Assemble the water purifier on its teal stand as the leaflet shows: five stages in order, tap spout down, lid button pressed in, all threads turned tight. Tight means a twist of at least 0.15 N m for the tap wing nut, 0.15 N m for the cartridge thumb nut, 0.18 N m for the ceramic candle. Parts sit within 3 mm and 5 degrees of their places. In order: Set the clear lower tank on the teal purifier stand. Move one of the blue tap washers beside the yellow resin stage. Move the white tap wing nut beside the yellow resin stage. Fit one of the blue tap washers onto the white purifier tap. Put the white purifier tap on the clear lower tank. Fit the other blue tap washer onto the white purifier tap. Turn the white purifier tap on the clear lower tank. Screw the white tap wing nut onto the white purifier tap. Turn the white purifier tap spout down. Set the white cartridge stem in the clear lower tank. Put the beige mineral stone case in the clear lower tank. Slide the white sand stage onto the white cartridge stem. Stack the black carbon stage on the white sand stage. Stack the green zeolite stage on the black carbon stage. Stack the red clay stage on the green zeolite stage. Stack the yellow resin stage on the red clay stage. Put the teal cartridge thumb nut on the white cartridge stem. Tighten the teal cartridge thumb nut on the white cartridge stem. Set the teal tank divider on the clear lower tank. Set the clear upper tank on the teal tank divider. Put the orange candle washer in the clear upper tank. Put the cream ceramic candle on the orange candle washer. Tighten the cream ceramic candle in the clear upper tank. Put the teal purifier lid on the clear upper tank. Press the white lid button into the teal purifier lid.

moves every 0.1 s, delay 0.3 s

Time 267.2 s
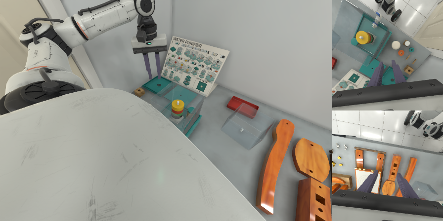C550 R622577230513598517421499561067e597520145 L481581376506600501401506491034e412530340 E554549

L466543497499489502506
L469545495500490502500
L471545494500491501505
L472544494500492501500
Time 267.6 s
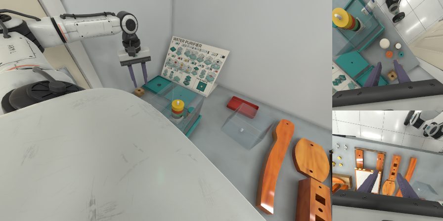C550 R622577230513598517421499561067e597520145 L462596378503600500407503464044e402524330 E554549

L474542495500492501500
L483534496
L492524498500498500500
L498512499
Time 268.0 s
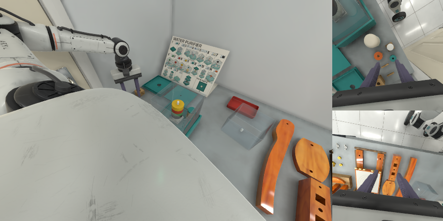C550 R622577230513598517421499561067e597520145 L449616376501600500413501451055e400520327 E554549

L500504499
L500500500
hold
L500501500
